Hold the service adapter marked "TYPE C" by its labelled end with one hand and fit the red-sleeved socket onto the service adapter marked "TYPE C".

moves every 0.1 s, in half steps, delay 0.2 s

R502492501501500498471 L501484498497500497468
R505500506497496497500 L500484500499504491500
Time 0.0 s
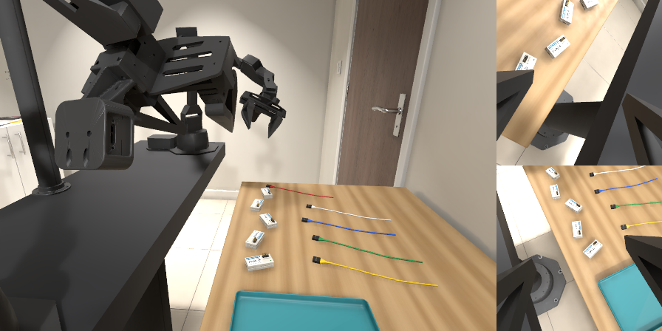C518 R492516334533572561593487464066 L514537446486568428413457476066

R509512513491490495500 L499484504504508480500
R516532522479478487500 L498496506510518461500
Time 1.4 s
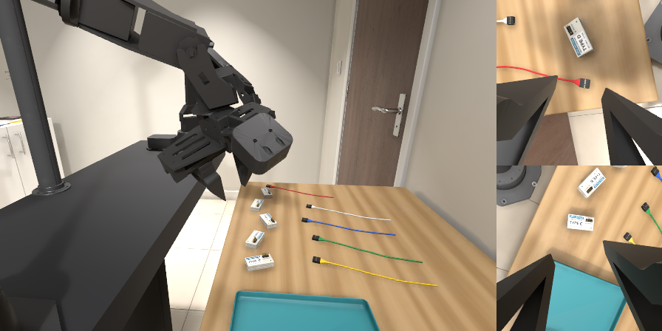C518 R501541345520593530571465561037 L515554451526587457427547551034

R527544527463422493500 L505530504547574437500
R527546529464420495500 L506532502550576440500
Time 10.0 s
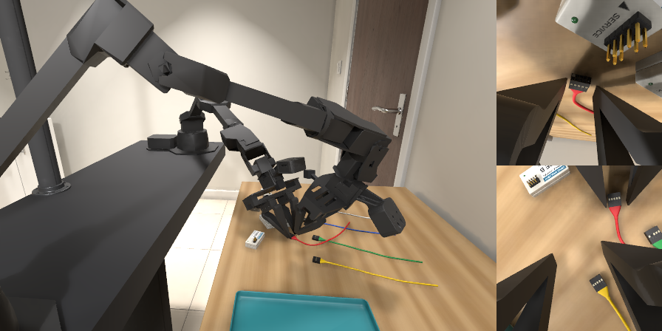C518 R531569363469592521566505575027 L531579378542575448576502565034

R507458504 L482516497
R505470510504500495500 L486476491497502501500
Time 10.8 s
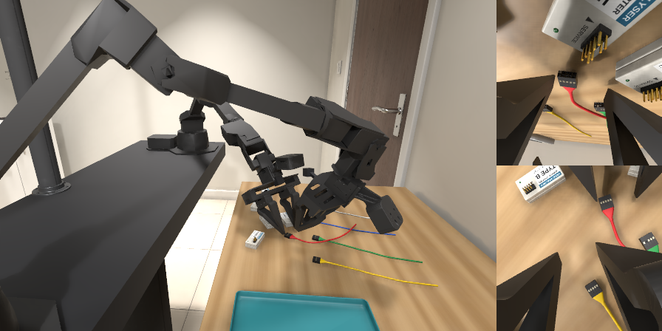C518 R531569366469592522566505575027 L528576381539576448579502561038

R505498552506500495500 L512428575478532489500
R500510542506498495500 L511438564480522492500
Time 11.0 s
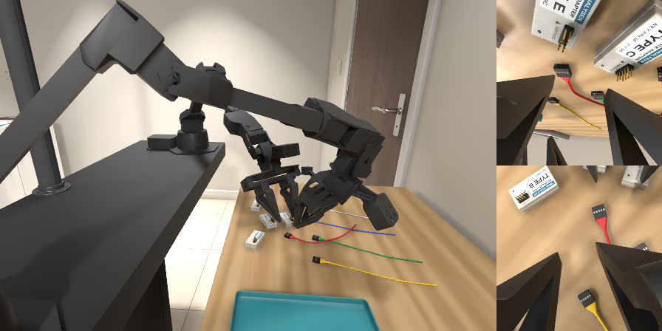C518 R531570369469592522566504575027 L527572387533574442587500550038

R494518532505498497500 L510442555479518493500
R493520523 L509444547480514496500
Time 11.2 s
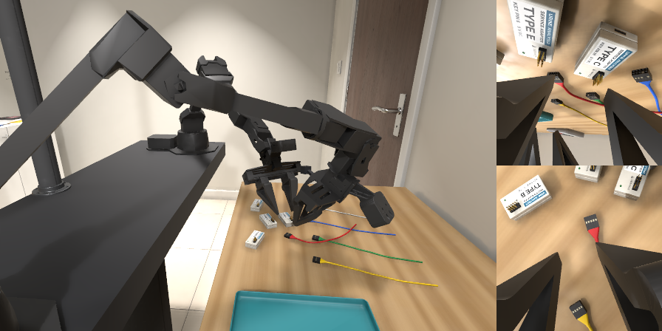C518 R531571372469592523566504575027 L528572393528572437592500540038

R491520514 L508446540482510497500
R493516510 L509446532484504497500
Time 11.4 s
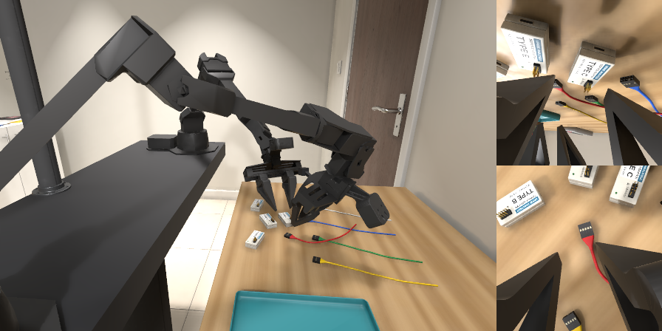C518 R531572374469592523565503576027 L527573397525571434594499535038

R496510507 L506446523486502498500
hold
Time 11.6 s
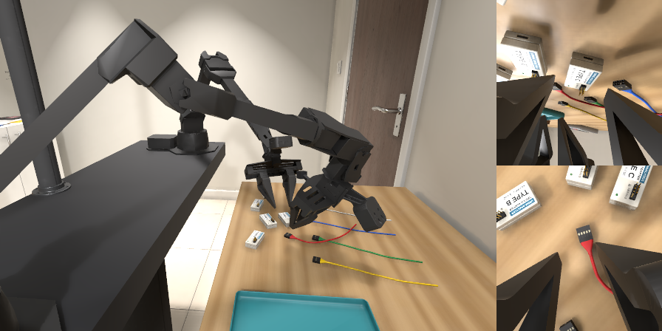C518 R530575375469592523565503576027 L528573401522569431595500530038

hold
L508442496
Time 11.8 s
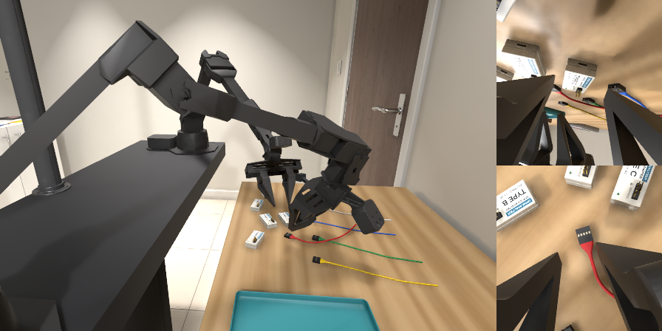C518 R530576375469592523565503576027 L528574404521568430596501530038

L506442494491500495500
hold
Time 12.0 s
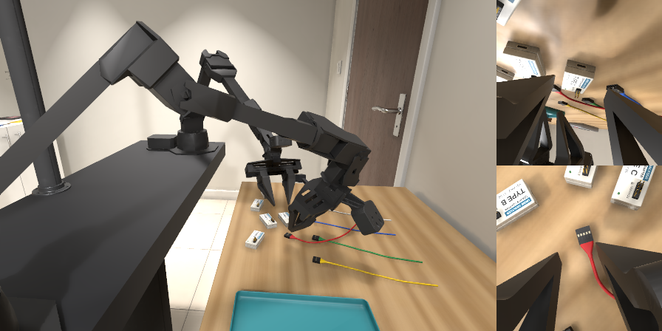C518 R530576375469592523565503576027 L528574404521568430595502530038

hold
R500498508503498497500 L506466487493500496500
R500504515503496497500 L505486483497500497500
R498510518503494497500 L507496477
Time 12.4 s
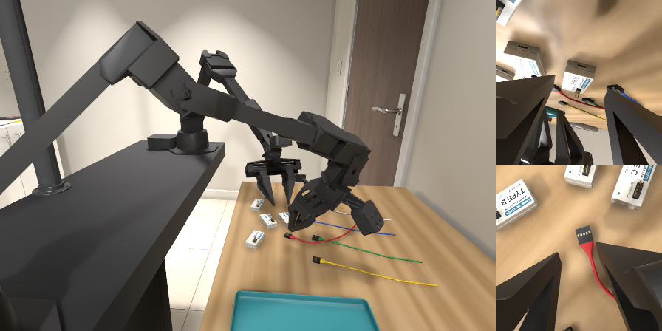C518 R530576375469592524565503576027 L528573404521568430595502530038

R495516522503494497500 L508504473497498495500
R497514522503494497500 L508508473
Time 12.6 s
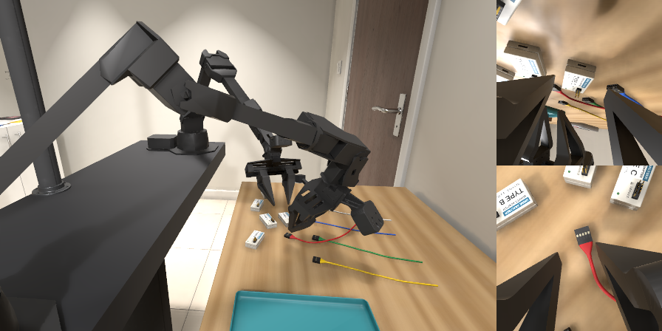C518 R530577376469592524565502576027 L528573404521568430595502530038

R498514520503494497500 L508504473495498494500
R497512516 L508500473
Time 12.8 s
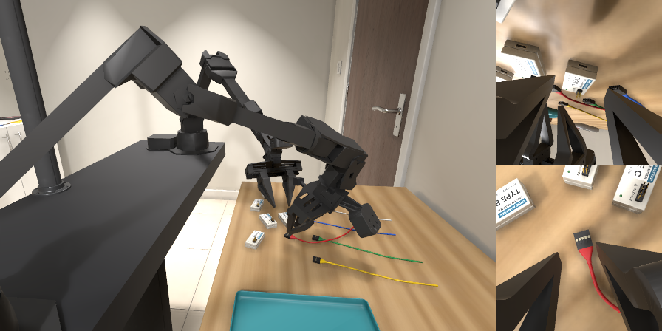C518 R529578376469592523564502577027 L528574403521568430595502530038

R500510515 L509496478
R501506511 L508492481
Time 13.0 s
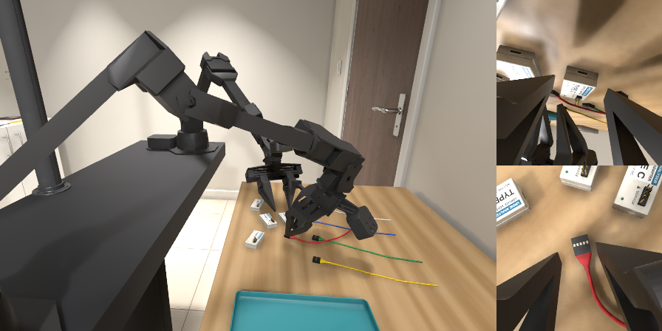C518 R528581378468592523562502578027 L528576401522568430595501530038

R498504508503498499500 L509488486
L508486488
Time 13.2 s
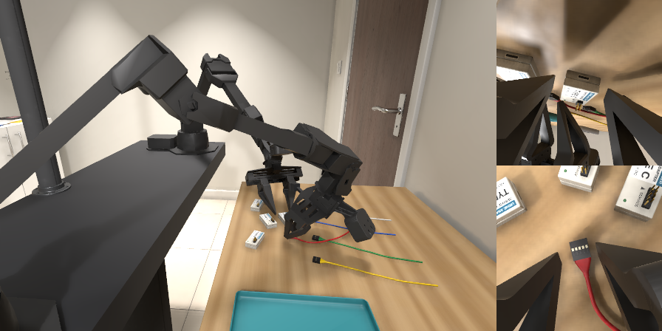C518 R528582378468592522562502579027 L528578400522568430595501530038

hold
hold
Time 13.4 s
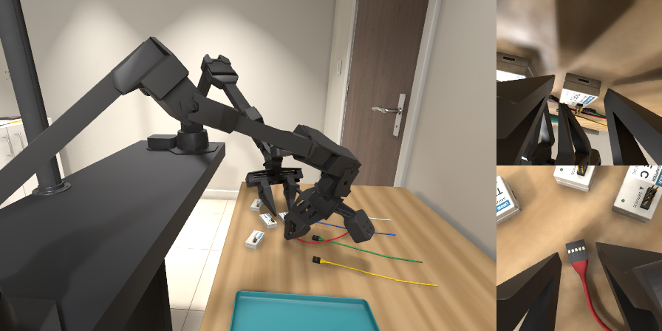C518 R528583379469592523562501579027 L528578400522568430595501530038

hold
R497498503500500500473 L505482489497498497462
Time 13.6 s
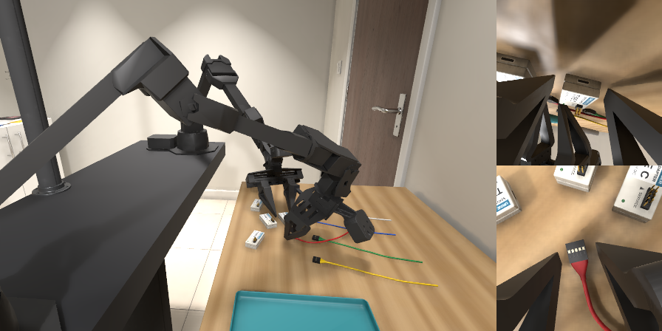C518 R528583379469592523562501579027 L528579400522568430595501530038

hold
hold
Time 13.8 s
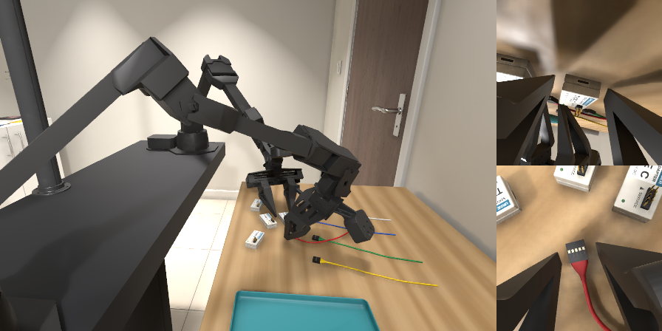C518 R528583379469592523562501579027 L528579400522568430595501530038

hold
R501492504
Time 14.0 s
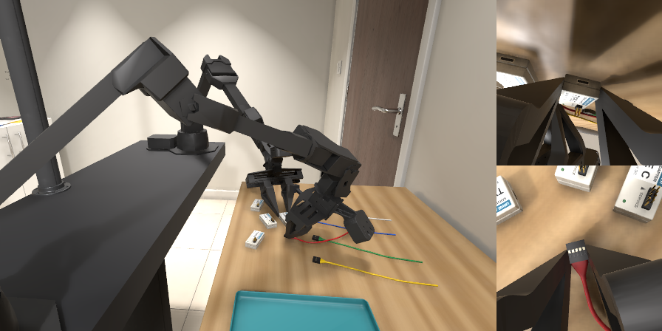C518 R528583379469592523562502579013 L528579399522568430595501531024

R507464504504500495500 L504488493
R515432507504502487500 L504492495499500497500
R517410505499510468500 L503492497
R517392505495516448500 L503492497498500499500
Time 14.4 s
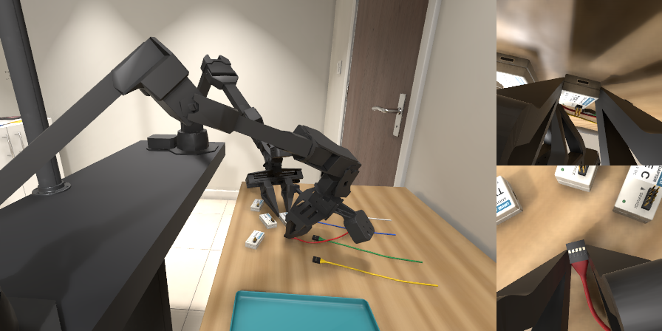C518 R528583379468592523562502579012 L528579399522568430595501531024

R517386512495510427500
R514394515499496414500
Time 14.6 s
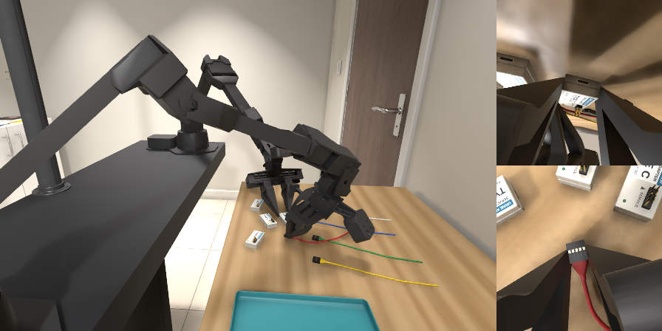C518 R528582378471593522563502578012 L528579399522568430595501531024

R512406521501478410500
R509414524501466410500
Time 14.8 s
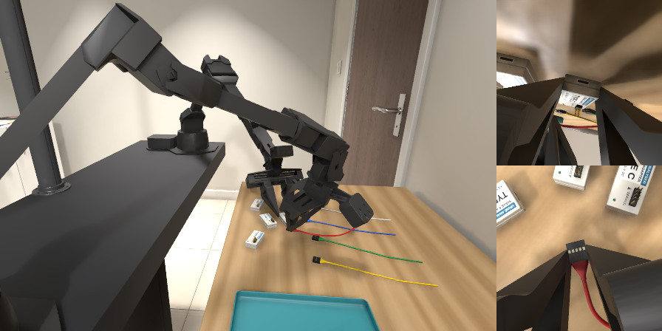C518 R529577378486597519566495575012 L528579399522568430595500531024

R507422525498458413500
R504428528497452415500
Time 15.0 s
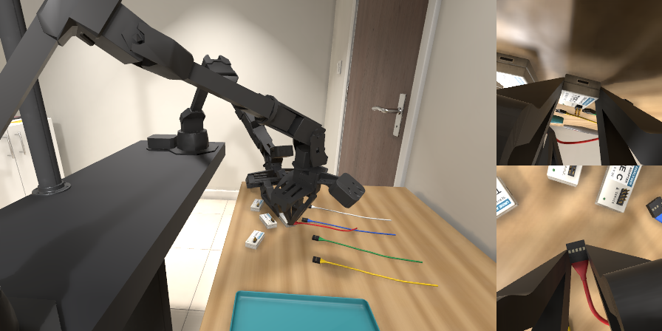C518 R530572379507598517561482577012 L528579399522568430595501531024

R501432532494450419500
R495436536491448422500
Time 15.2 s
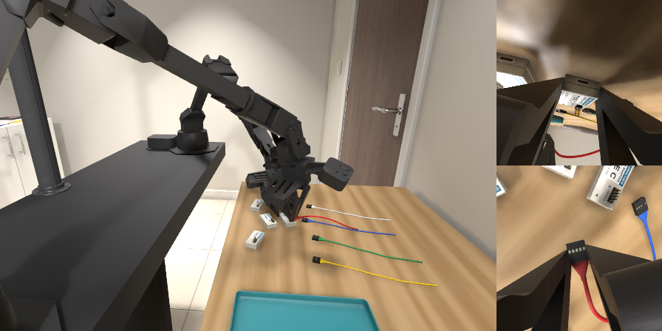C518 R531570380522596517551474582012 L528579399522567430595501531024

R490440539488450429500
R488446538485452435500
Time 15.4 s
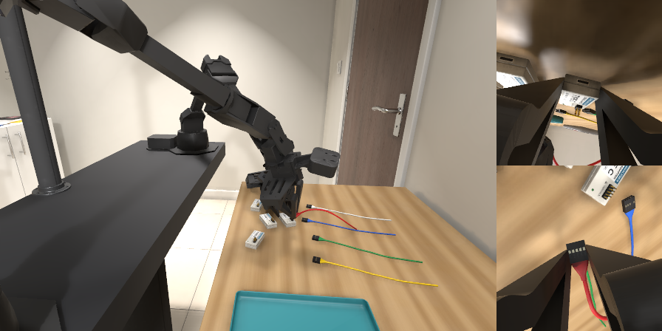C518 R531568381543589518531467589012 L528579399522567430595501531024

R487466534481454440500
R487486529476456442500
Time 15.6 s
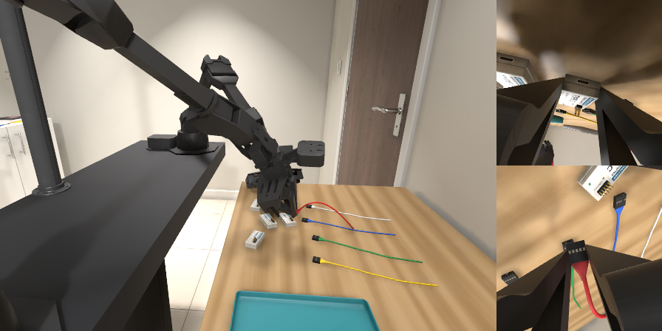C518 R530566383556580520514467593012 L528579399522567430595501531024

R487494534473456439500
R488502540470456436500
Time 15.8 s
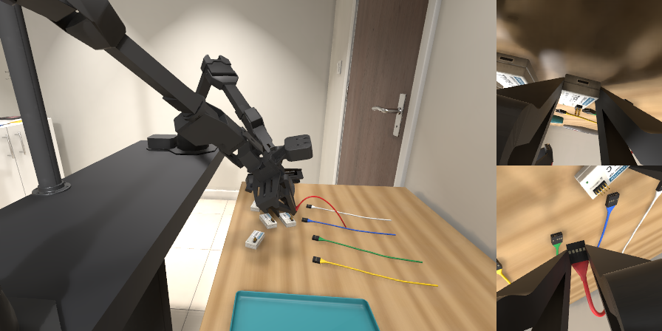C518 R529566385565573522500471596012 L528579399522567430595501531024

R490514547472462443500
R492518552479468454500
